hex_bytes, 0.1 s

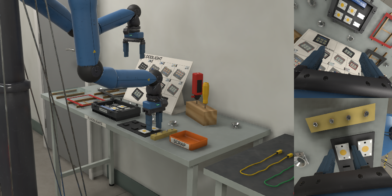R 33 536 1520, 1 100 0, -77 0 -64, 46. L -68 265 1876, 0 100 0, -82 0 58, 94. Base. Camera 557, 0 26 97, 100 0 0

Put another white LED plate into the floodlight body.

7F88038088007FB81BBF4800800800800800800000800800800
